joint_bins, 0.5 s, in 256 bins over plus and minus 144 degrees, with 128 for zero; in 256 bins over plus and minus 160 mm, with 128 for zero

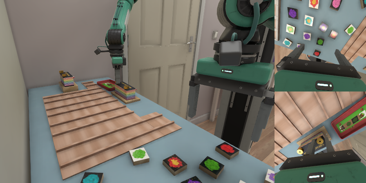R joints -2 77 -46 109 55 -52 -109, 323 -483 76, 0 0 -100, -56 -83 0, 34. L joints 38 23 -66 97 44 -94 62, 496 66 138, 0 0 -100, 0 -100 0, 110. Torso joints 870. Base. Camera 816 143 304, -67 -66 -34, -70 71 0

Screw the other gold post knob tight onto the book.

131 128 125 128 128 128 100 79 128 128 128 128 128 128 128 255 128 128 128 128
